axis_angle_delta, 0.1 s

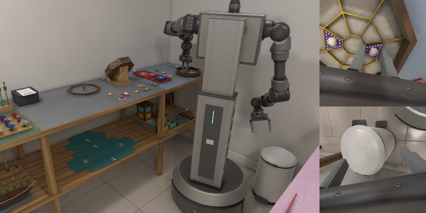R 259 -278 534, -29 -31 -90, 8 93 -35, 110. L 558 436 815, -1 0 -100, 33 94 -1, 30. Base. Camera -1550 -255 1423, 84 37 -40, 41 -91 3

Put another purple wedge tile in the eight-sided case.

right position: 0.0 0.0 0.0
left position: 0.0 0.0 0.0; gripper: 4.5
base: 0.0 0.0 0.0
